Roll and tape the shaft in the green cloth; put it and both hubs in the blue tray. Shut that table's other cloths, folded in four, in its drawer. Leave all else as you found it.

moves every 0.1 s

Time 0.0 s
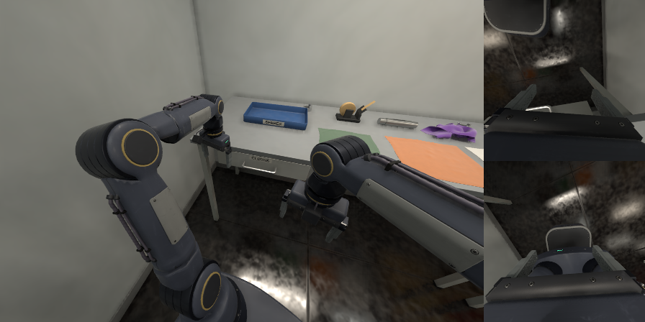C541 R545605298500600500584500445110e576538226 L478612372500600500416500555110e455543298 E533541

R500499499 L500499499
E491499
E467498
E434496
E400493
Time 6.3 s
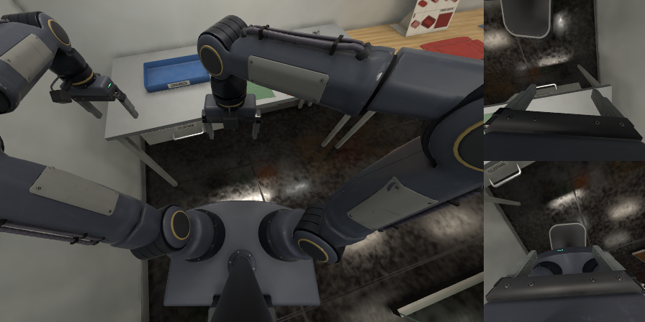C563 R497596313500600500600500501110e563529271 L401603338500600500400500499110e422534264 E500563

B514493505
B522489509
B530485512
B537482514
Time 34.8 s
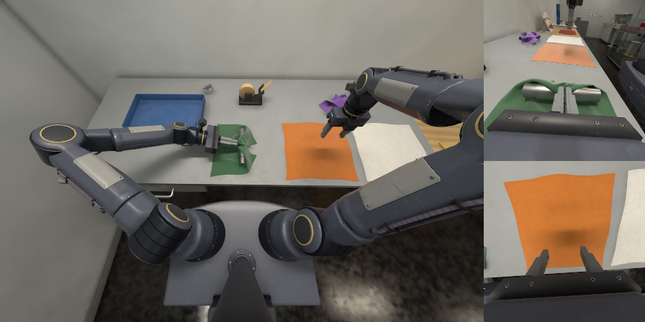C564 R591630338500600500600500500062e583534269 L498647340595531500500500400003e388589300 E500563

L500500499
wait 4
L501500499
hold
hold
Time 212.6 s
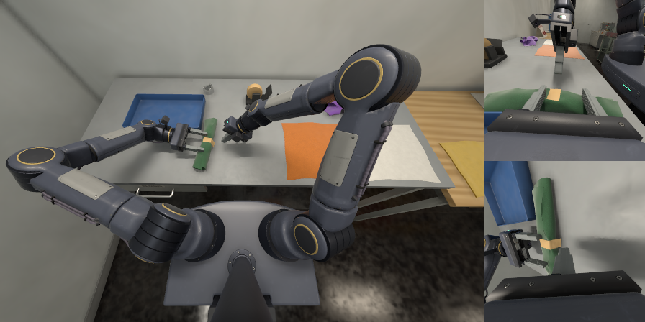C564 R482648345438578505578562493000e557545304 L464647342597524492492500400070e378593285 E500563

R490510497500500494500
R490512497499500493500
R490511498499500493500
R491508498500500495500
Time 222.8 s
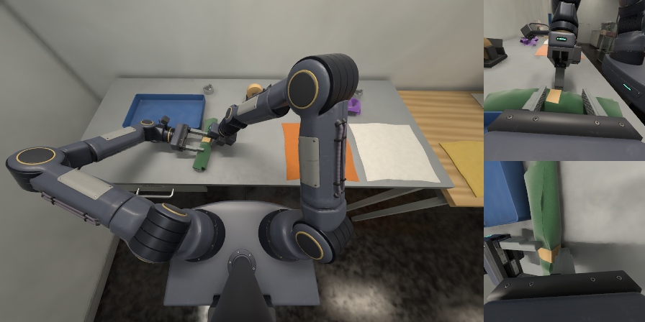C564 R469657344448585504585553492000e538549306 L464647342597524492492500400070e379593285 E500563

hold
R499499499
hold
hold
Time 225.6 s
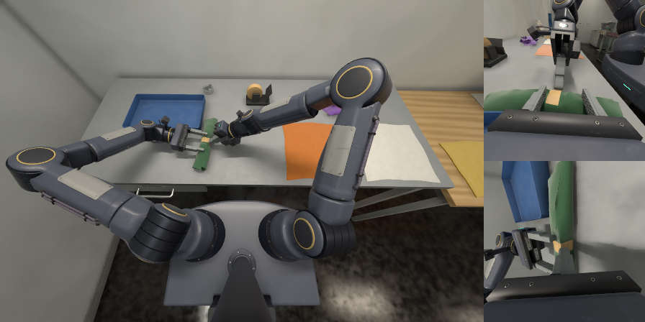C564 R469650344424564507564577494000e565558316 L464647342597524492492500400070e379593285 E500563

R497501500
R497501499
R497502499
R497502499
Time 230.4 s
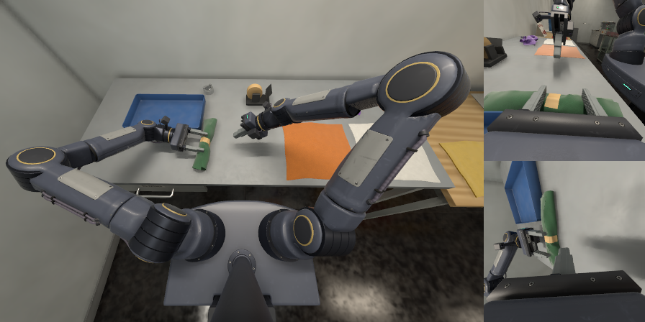C564 R496641346426567507567574494000e578547301 L464648342597524492492500400070e379593285 E500563

L504500499
L506500499
R501499499 L508500498
L509501498
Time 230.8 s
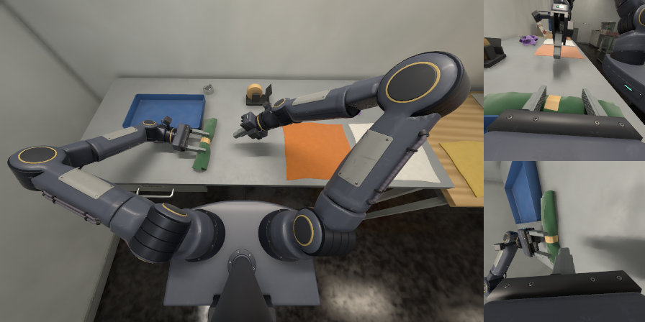C564 R496641346426567507567574494000e578547301 L467648341597524492492500400070e379594286 E500563

L510501498
L510500498
L509500499
L509500499
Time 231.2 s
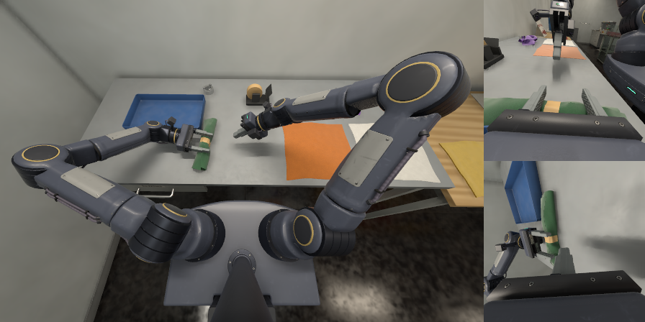C564 R496641346426567506567574494000e578547301 L470648341597524492492500400070e379594288 E500563

L509501498
L509501498e500504502
L509500498e500505502
L509500498
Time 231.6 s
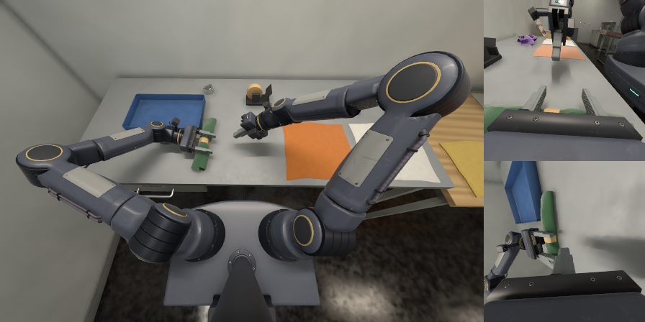C564 R496641346426567507567574494000e578547301 L474649341597524492491500400070e380595289 E500563

L510500499
L510500499
L510500498
L510501498
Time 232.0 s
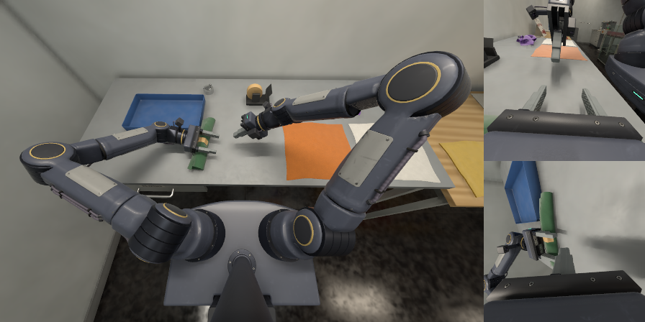C564 R496641346426567507567574494000e578547301 L477649341597525492492500400070e381596290 E500563

L510501498
L510500498
L510500498
L510501498
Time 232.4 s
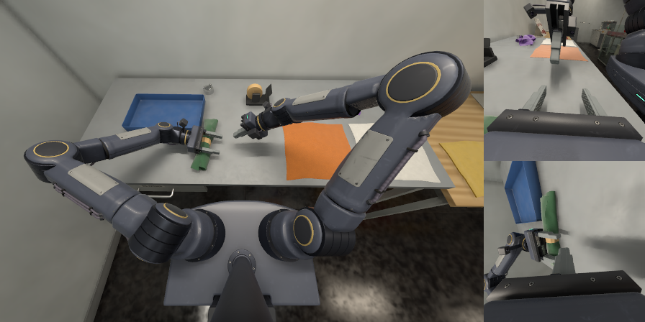C564 R496641346426567507567574494000e578547301 L481650340597525492492500400070e381596292 E500563

L510501498
L510501498
L510501498
L509501498
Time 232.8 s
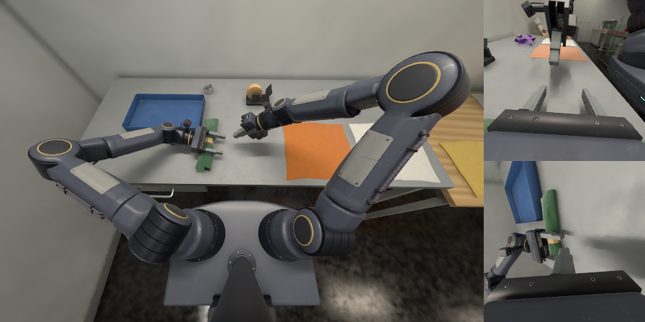C564 R496641346426567507567574494000e578547301 L484650340596525492492500400070e382597294 E500563

hold
hold
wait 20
L500498499
L498496499
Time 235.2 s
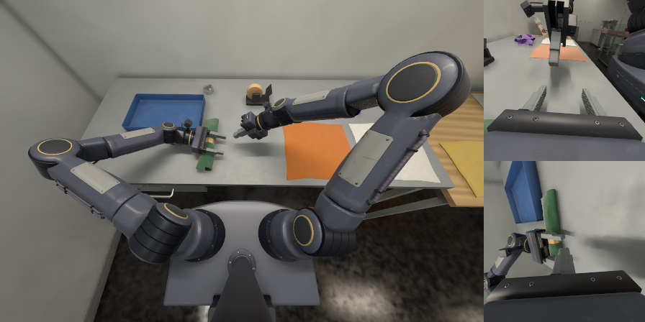C564 R496641346426567506567574494000e578547301 L485650340596525492492500400070e382596294 E500563

L496493499
L494492499
L492493499
L490494500
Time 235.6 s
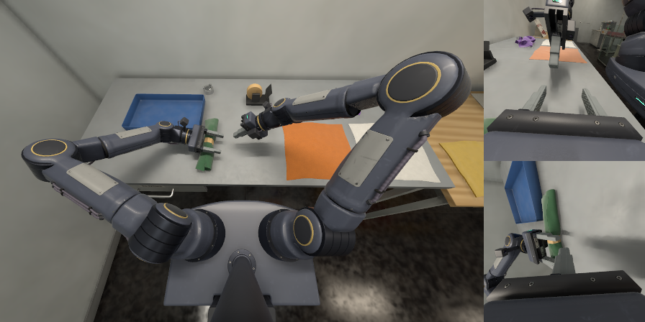C564 R496641346426567507567574494000e578547301 L482647340597525492492500400070e382595292 E500563

L487495501
L484496501
L482496501e496499492
L483496501e495500491
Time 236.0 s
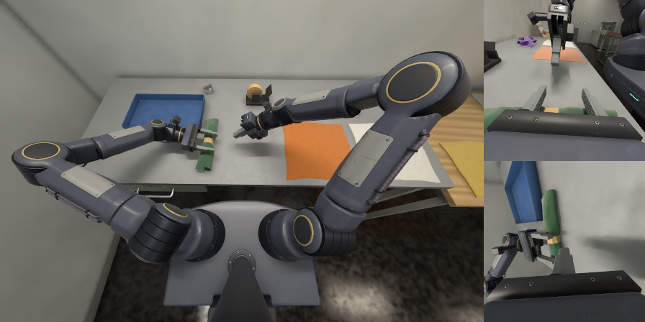C564 R496641346426567507567574494000e578547301 L475645341597524492492500400070e380593289 E500563

L487498501
L492501500
L496503499
L498504499
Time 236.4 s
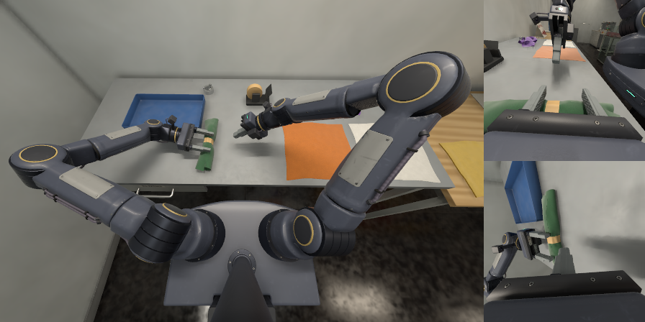C564 R496641346426567507567574494000e578547301 L471646341597524492492500400070e379593287 E500563

L499504499
L500504499
L500503499
L500503500
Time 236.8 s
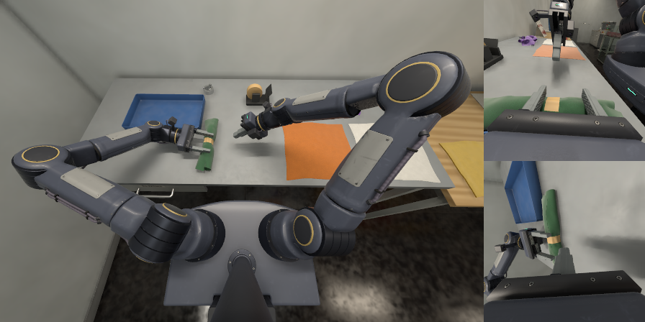C564 R496641346426567507567574494000e578547301 L471648341597524492492500400070e379594287 E500563

hold
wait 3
L500501499
L501501499
L504502499
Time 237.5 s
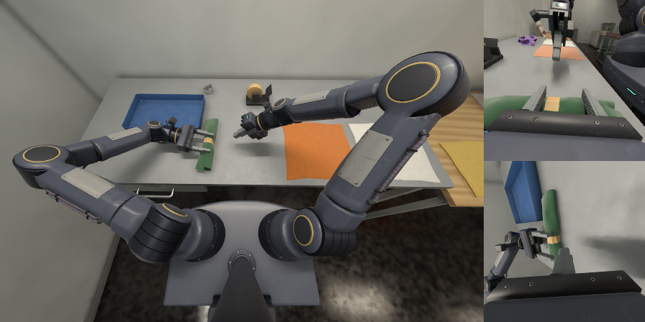C564 R496641346426567507567574494000e578547301 L471648341597524492491500400070e379595288 E500563

L506502499
L508502499
L508502498
L508502498
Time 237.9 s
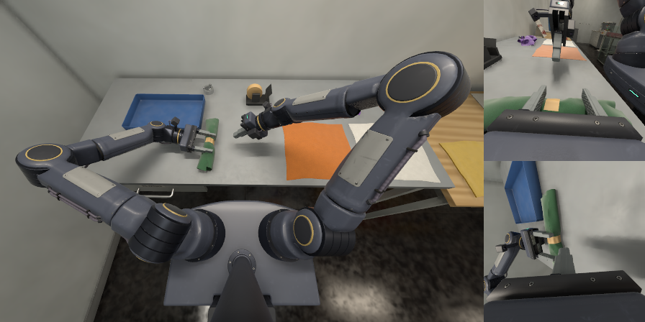C564 R496641346426567506567574494000e578547301 L474648341597524492491500400070e380595289 E500563

L509502498
L509502498
L509501498
L509501498
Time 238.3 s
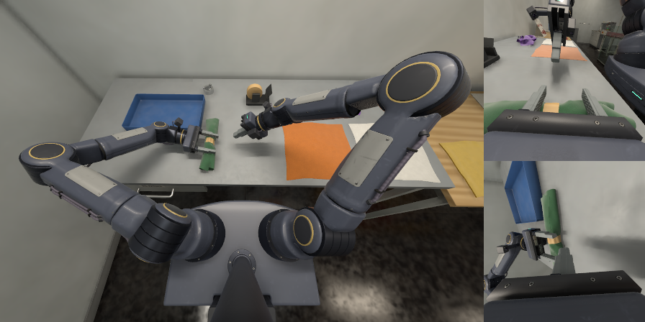C564 R496641346426567507567574494000e578547301 L477649341597524492492500400070e380596290 E500563

L509501498
L509501498
L509501498
L509500498
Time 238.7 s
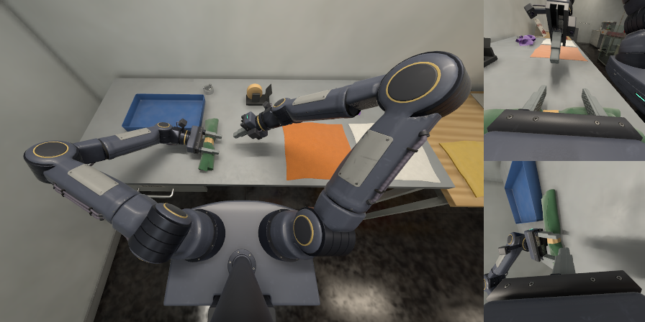C564 R496641346426567507567574494000e578547301 L480650340597524492492500400070e381596292 E500563

L508500498
L508500499
L508500499
L509500498
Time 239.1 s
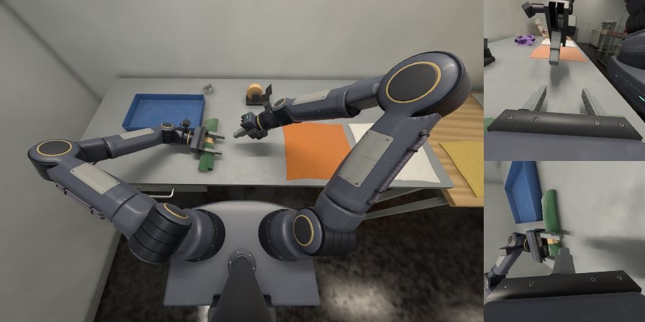C564 R496641346426567507567574494000e578547301 L484650340597524492491500400070e382597293 E500563

L509501498
L509501498
L509502498
L510502498
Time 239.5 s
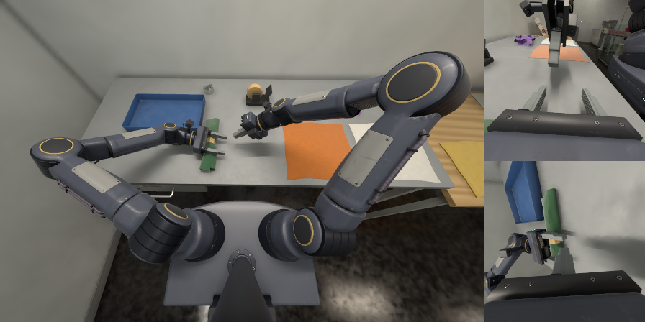C564 R496641346426567507567574494000e578547301 L486650340596525492492501400070e383597295 E500563

L509501498
hold
L503501498
hold
hold
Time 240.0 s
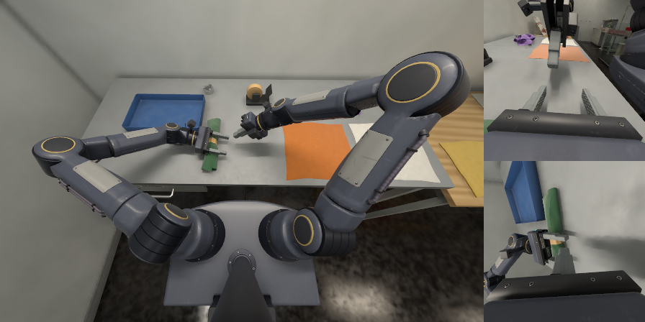C564 R496641346426567507567574494000e578547301 L488650340596526492492501400070e384597296 E500563

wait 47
L501498498499500498515
R502499499 L500495498e498504498
R503499499 L498491499e498501497
R503499499500500499500 L496489499e498497496
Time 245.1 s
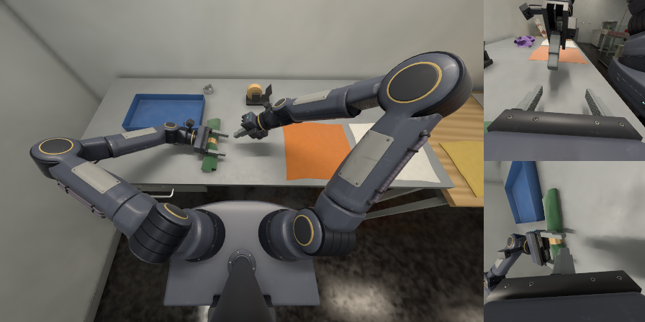C564 R496641346426567507567574494000e578547301 L487648339597525492492500400085e383597295 E500563

R504499499 L495489499e499493496
R504499499500499499500 L495489499500501500500e499493496
R506499499500499498500 L496491500501501501500
R506498500 L497493500502501502500
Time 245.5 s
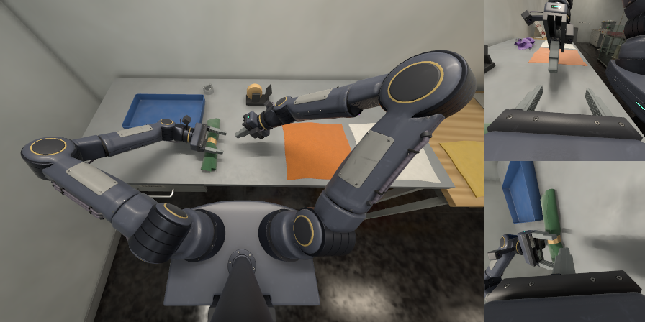C564 R498641346428569506569573494000e578546300 L485644340596525492491501400085e382594293 E500563

R507498500500500498500 L497495500504503503500
R509498499500500498500 L497496499506505505500
R509498499500499497500 L497497499509507508500
R510498499500499497500 L497496499511508510500
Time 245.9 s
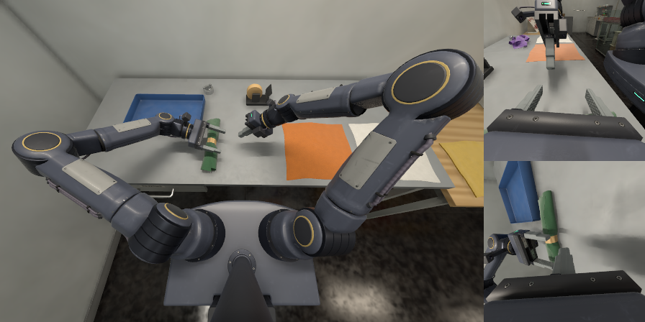C564 R501640346430571505571570495000e577544298 L483643340593535487483510402085e384588293 E500563

R511498500500500497500 L496496500512509510500
R512498499500499497500 L495496500512509510500
R513497499500499496500 L494496500512509510500
R514497500500499496500 L494496500512509510500
